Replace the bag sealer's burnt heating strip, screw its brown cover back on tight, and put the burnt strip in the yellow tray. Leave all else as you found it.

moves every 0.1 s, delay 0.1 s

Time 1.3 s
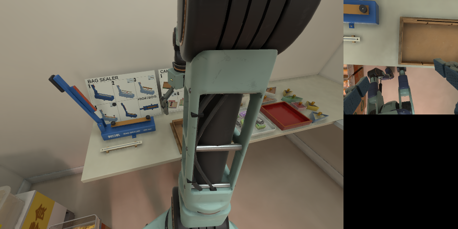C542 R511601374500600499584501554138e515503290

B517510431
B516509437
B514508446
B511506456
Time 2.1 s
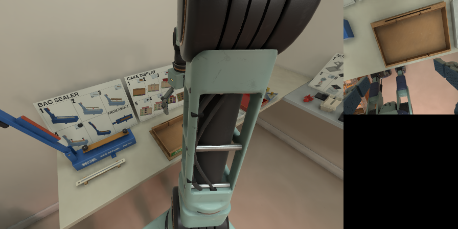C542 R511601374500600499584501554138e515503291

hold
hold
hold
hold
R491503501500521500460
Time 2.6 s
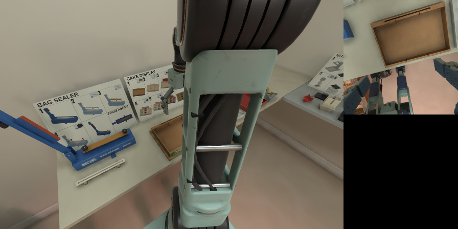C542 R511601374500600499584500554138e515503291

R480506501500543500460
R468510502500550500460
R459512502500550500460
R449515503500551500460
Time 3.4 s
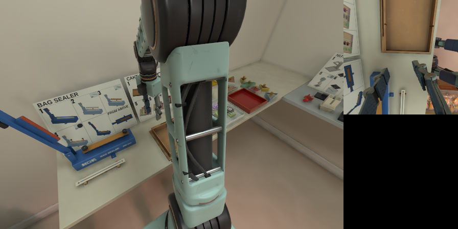C542 R476612376501600499571499429050e506506300

R440518503501551501500
R442518503501551501500
R447517503501552501500
R457516503501552501500
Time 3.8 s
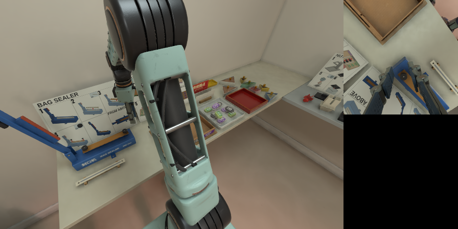C542 R448621377501600499493500400036e489513309

R468515502501549501500
R483512501501534501500
R495509501500518501500
R500505500500507501500
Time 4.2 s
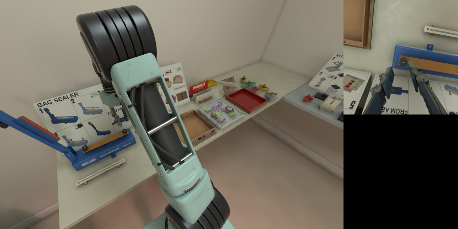C542 R439626378501600500445500416036e482517311

hold
hold
hold
R499506500
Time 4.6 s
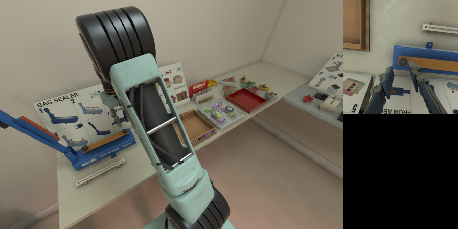C542 R439627378500600500442500418036e481517311

R498514499
R497524498
R496529497
R497527498
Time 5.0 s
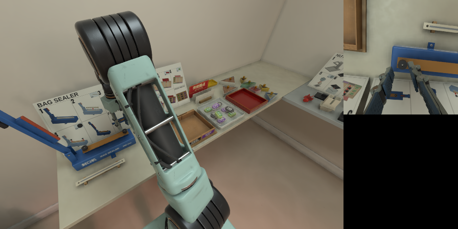C542 R438634377500600500442500418036e479519313

R498521499
R500513499
R500506499500500500464
hold
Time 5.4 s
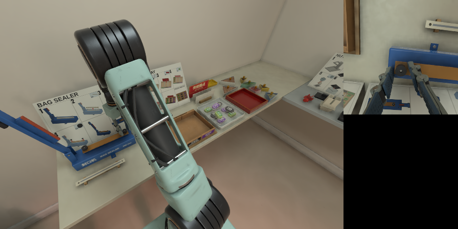C542 R438642377500600500442500418036e476522315

hold
hold
hold
hold
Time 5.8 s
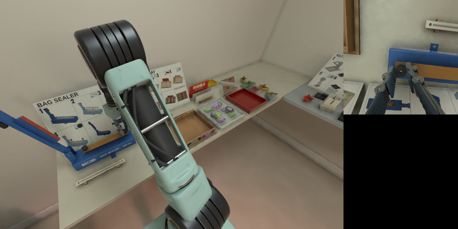C542 R438642377500600500442500418023e476522315

R500499500500496500500
R500499500500477500500
R500499500500456500500e513498509
R500499500500446500500
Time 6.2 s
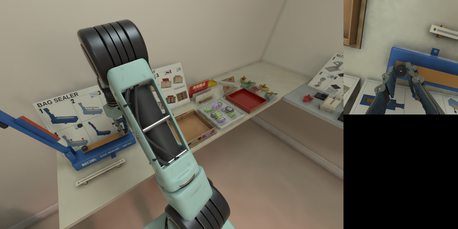C542 R438642377500600500462500407023e477522316

R500499500500445500500
R499499500500446500500
R499499500500445500500
R500499499500444500500
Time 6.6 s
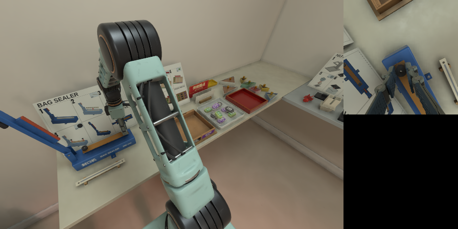C542 R438642377500600500542500409023e483522320

R500499499500444500500
R500499499500445500500e515502510
R500499499500444500500
R500500499500445500500
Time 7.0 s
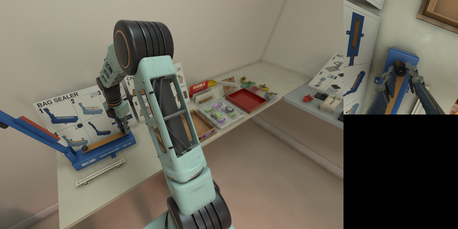C542 R438642377500600500596500471023e488522324

R500500499500445500500
R501500499500444500500
R501500499500444500500
R501500499500445499500e515505512
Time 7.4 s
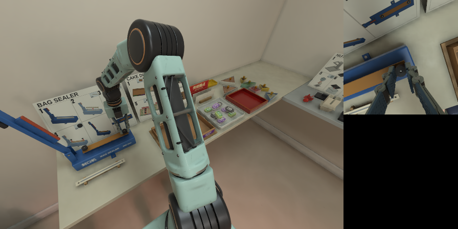C542 R438642377500600500586500552023e493524328

R501500499500446499500
R501500499500446499500
R501500499500445499500
R502500499500445499500
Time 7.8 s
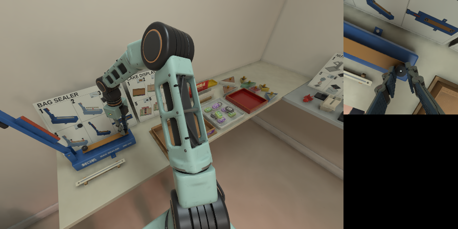C542 R437642377499600500521500598023e499526333

R502500499500444499500
R502500500501445499500e514510512
R502500500501445499500
R502500500500445500500
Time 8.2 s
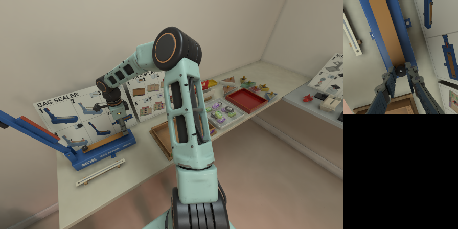C542 R437642376500600500441500581023e505530338

R501500500500444500500
R501500500500445499500
R501500501501449500500e512513512
R501500501500468500500
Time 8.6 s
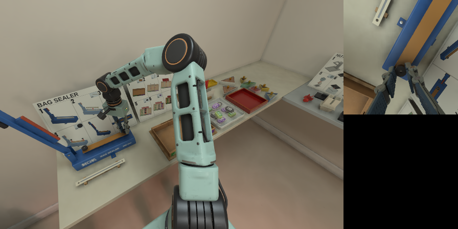C542 R438642376500600500401500512023e510535343

R501500501500488500500
hold
hold
R501500501500501500510
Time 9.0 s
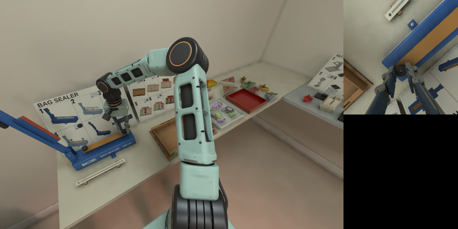C542 R438642377500600500400500492023e512537345

hold
R500500500
hold
R499500499500513500500
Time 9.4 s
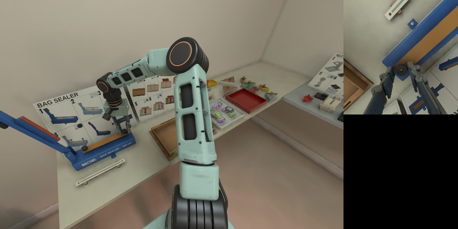C542 R438642377500600500400500493033e512537345

R500500500500537500500
R500499500500554500500
R499499500500559500500
R499500500500559500500e487489488
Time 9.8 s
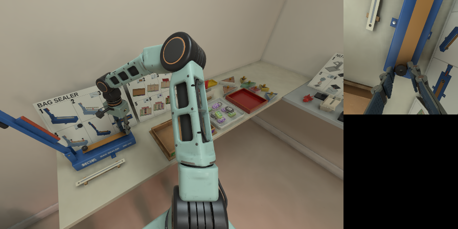C542 R438642377500600500413500549033e509534342

R500500500500560500500
R500500500500559500500
R500499500500561500500
R500500500500560501500
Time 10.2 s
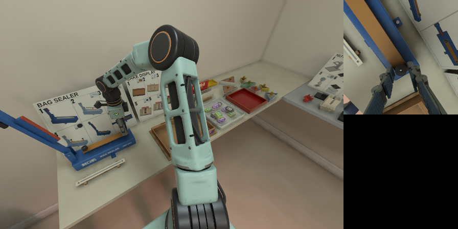C542 R437642377500600500484500599033e503529336

R500500500500560501500e489493489
R500500500500559500500
R500500500500560500500
R500499500500560500500
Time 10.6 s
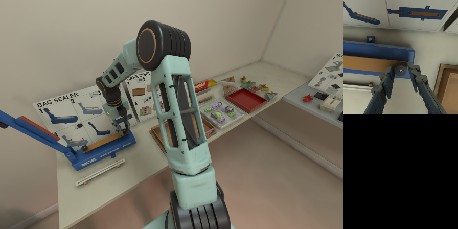C542 R438642377500600500567500574033e497525331

R501500500500560500500
R500500500500561501500
R500500500500559501500e489497491
R500500500500560500500
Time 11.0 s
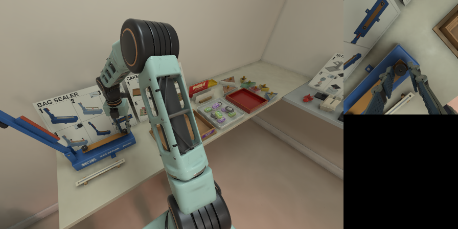C542 R438642377500600500598500482033e490522325

R500500500500559500500
R499500499500559500500
R500500500500560501500
R500500501500559501500
